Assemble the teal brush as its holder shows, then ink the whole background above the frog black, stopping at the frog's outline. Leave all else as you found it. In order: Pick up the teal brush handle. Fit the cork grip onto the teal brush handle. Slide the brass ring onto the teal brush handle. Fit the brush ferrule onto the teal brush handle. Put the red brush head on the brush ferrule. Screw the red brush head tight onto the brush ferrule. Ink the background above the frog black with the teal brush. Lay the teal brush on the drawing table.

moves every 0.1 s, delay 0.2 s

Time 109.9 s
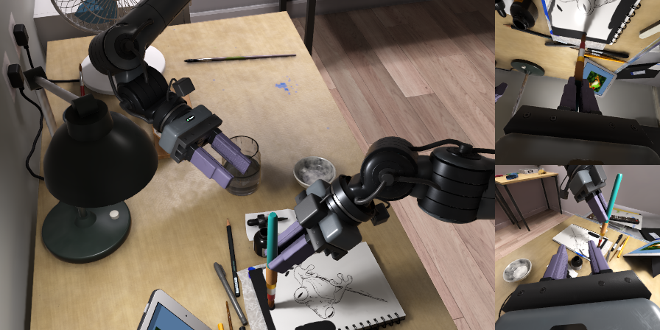C546 R497663402573533440443483420040e491606493 L511668360433573486521501402013e637630356

L506501476
L504501484
L507501494
L511501502
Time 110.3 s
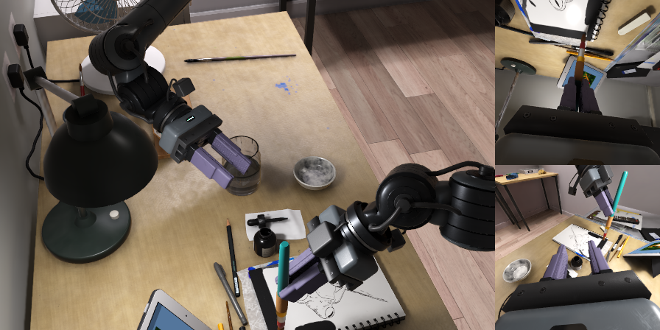C546 R498663402573533440443483420040e491606493 L514668350433573486522501402013e639627353

L506501508
L498501514
L493501522
L491501529
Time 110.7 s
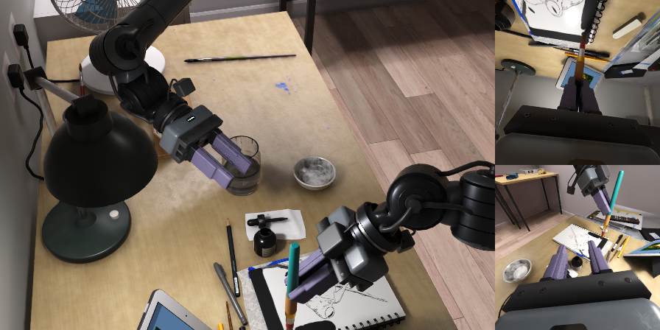C546 R498663402573533440443483420040e491606493 L516668353433573485522500402013e642627354

L491501531500500500500
L492501531e490506505
L492501530
L492501529
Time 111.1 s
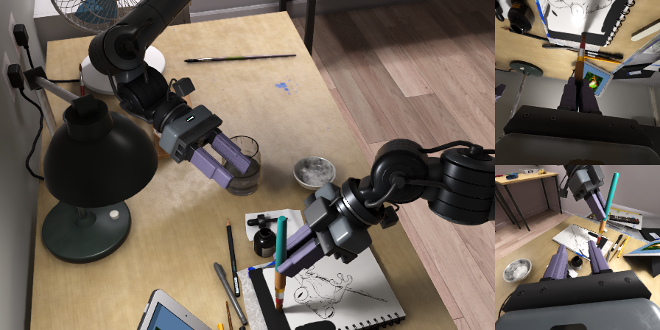C546 R498663402573533440443483420040e491606493 L512668365433573485522500402013e638630358

L491502531
L491502531
L494502526
L496501518
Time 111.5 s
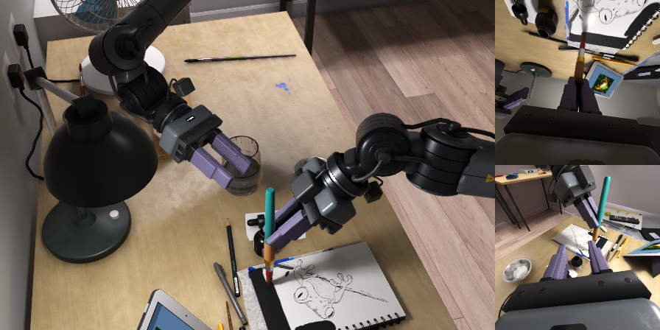C546 R498663402573533440443483420040e491606493 L509668376433573485522500402013e634632358

L498496509
L500489504
L500479503
L500474505
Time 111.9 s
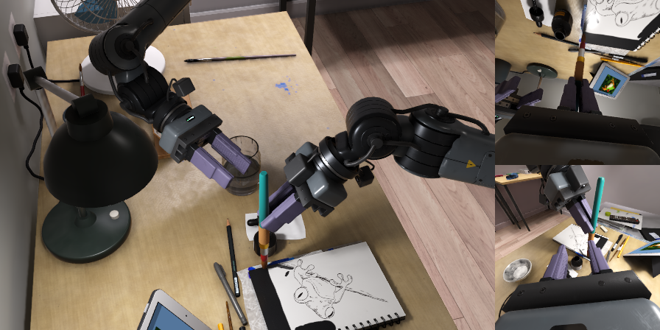C546 R498663402573533440443483420040e491606493 L508667382433573485522500402013e628633359

L500472513
L500474522
L501484525
L502495522
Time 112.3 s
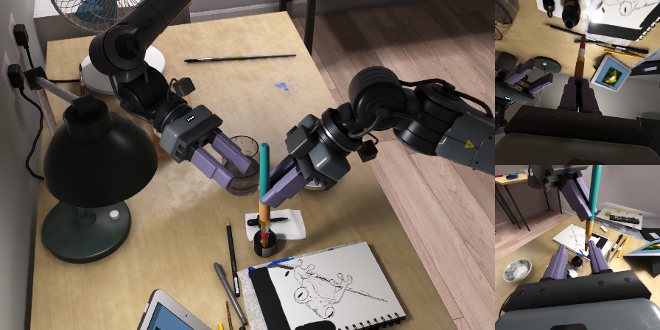C546 R498663402573533440443483420040e491606493 L508655386433573485522500402013e624632355

L502501514
L502501507
hold
L500500500
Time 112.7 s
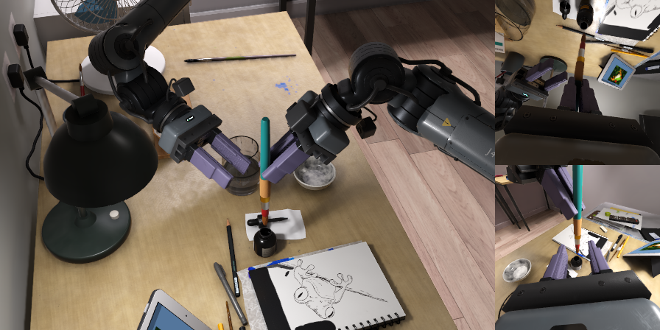C546 R498663402573533440443483420040e491606493 L509653394433573485522500402013e602622339

hold
hold
hold
L499505500
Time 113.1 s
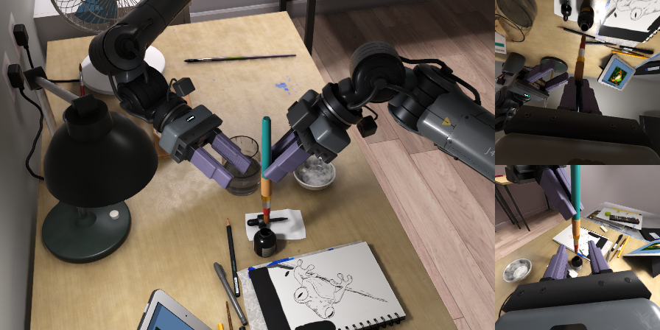C546 R498663402573533440443483420040e491606493 L509653394433573485522500402013e603622340

L499510500
L500515501
L500517501
L500517500
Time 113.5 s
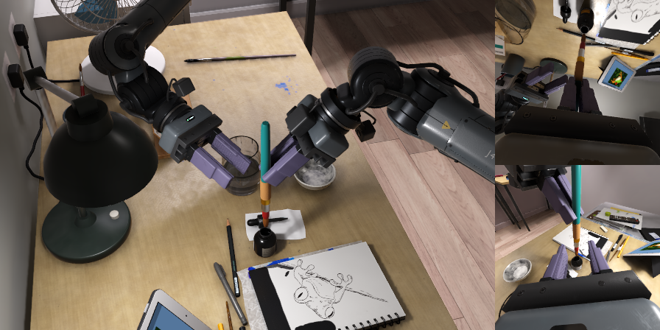C546 R498663402573533440443483420040e491606493 L508656394433573485522500402013e604623341

L500516500
L500516500
L500515500
L500509500
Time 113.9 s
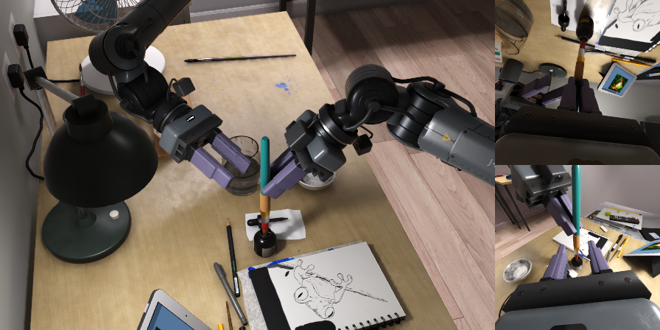C546 R498663402573533440443483420040e491606493 L508664395433573485522500402013e610627345

L500504500
hold
hold
L500495500
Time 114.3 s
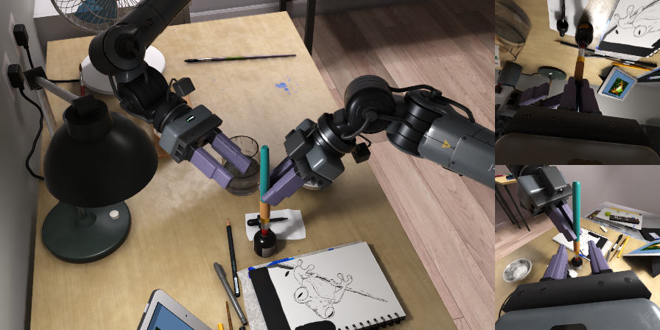C546 R498663402573533440443483420040e491606493 L508667394433573485522500402013e611627346

L500488500
L500481499500500499500
L501477499
L500476495500500500500
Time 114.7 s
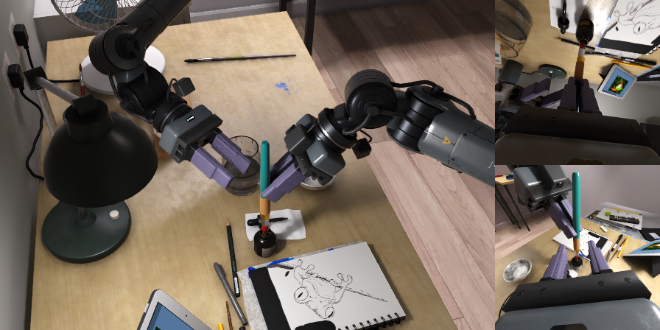C546 R498663402573533440443483420040e491606493 L508662394434573485522500402013e609627345

L501480490
L502492483e532509512
L503506477e548515526
L504517477e546514531
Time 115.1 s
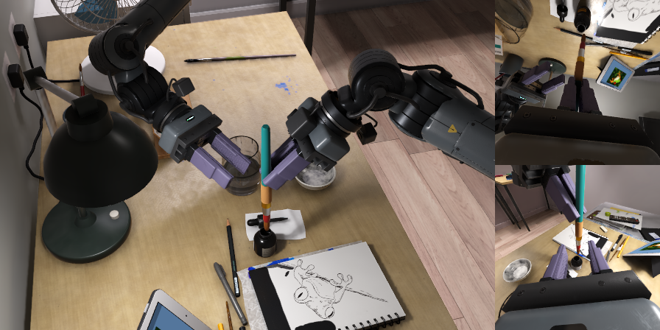C546 R497663402573533440443483420040e491606493 L509654391434574485521500402013e610626344

L503523482e532508523
L501520489
L500514494
L500509497
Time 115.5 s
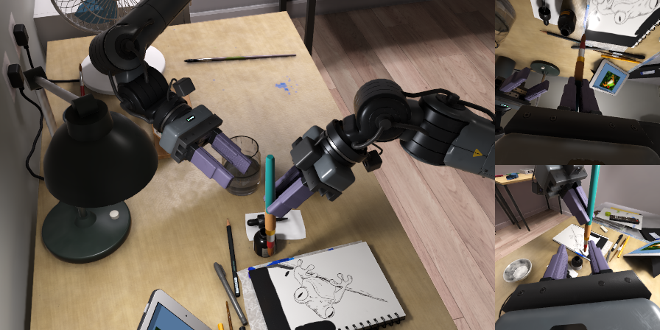C546 R498663402573533440443483420040e491606493 L510662383434574485521500402013e628631355

L500508499
L500507500
L500506501
L500504500
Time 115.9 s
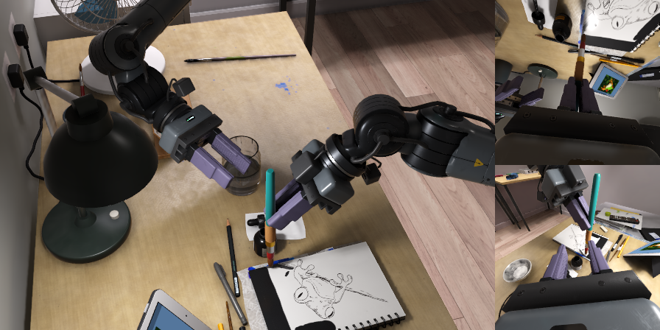C546 R498663402573533440443483420040e491606493 L510667382434573485522500402013e630631356

hold
hold
hold
L501501495
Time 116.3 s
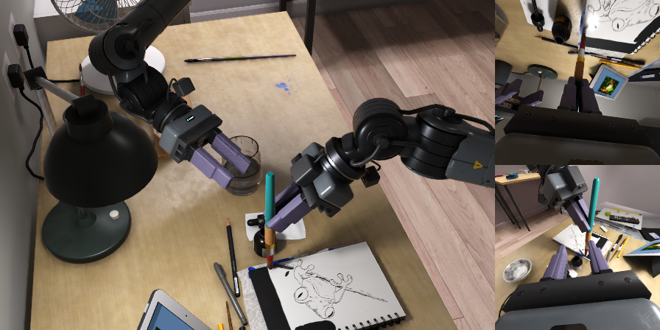C546 R498663402573533440443483420040e491606493 L510668382434573485522500402013e630631356

L503501489
L506501480
L508501473
L509501471
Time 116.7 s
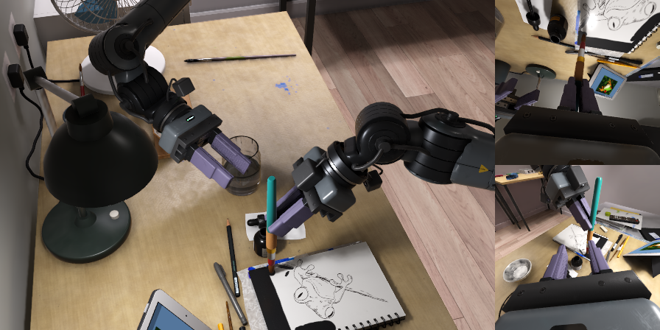C546 R498663402573533440443483420040e491606493 L511668377434573485522500402013e633631356

L509501472
L508501472
L508501471
L508501470e508490488
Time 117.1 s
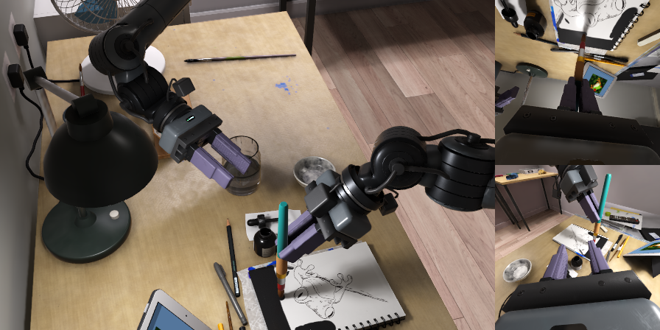C546 R498663402573533440443483420040e491606493 L514668366433573486521500402013e639628356

L508501471
L506501476
L504501484
L507501494
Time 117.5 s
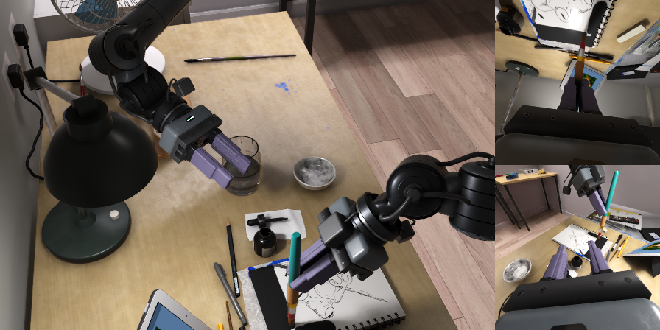C546 R498663402573533440443483420040e491606493 L518668353434573486521500402013e643624350

L510501502
L506501509
L498501514
L493501521
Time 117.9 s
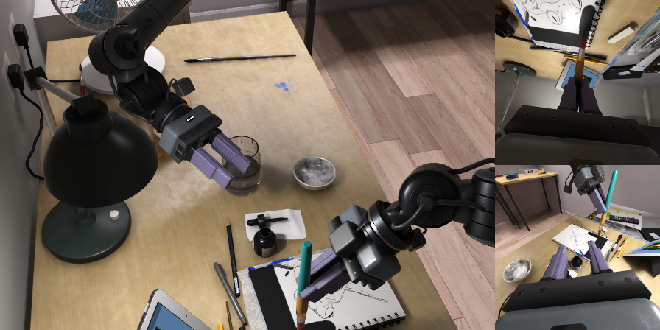C546 R498663402573533440443483420040e491606493 L521668352434573485521500402013e646622350

L491501528
L491501531
L492501531
L492501529
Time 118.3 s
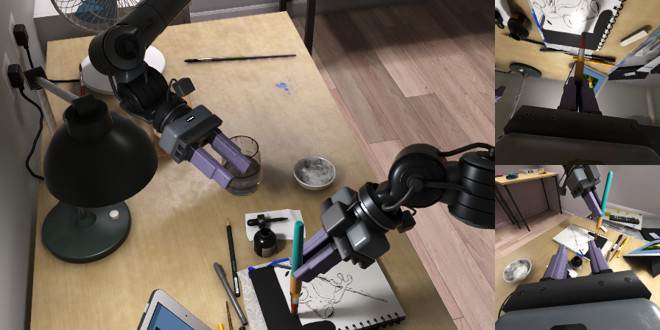C546 R498663402573533440443483420040e491606493 L518668363434573485522499402013e643626355

L492501529
L491501530
L492501531
L494501525
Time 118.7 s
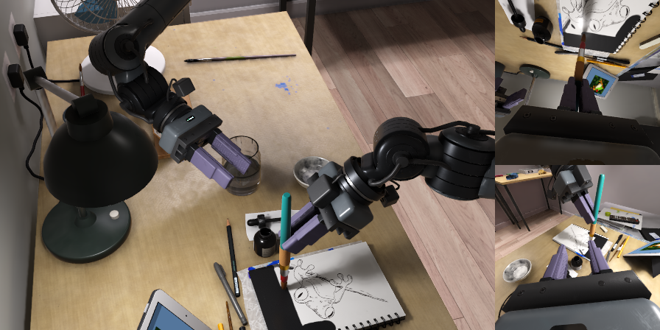C546 R498663402573533440443483420040e491606493 L514668375434573485522500402013e638630358

L496500517
L498495509
L499488504
L499480502
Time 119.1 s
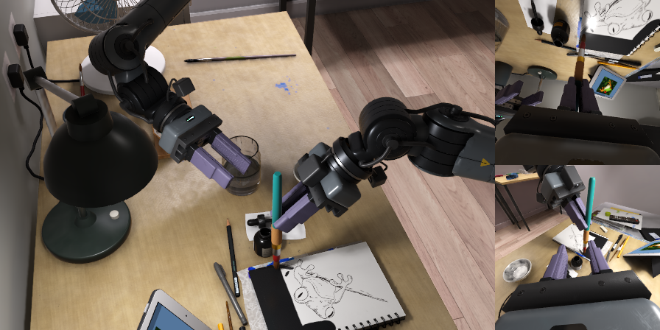C546 R498663402573533440443483420040e491606493 L513667382434574485522500402013e632632358

L497475504e489499492
L495472512e474496481
L492474520e454490469
L491484523500500500500e443483464
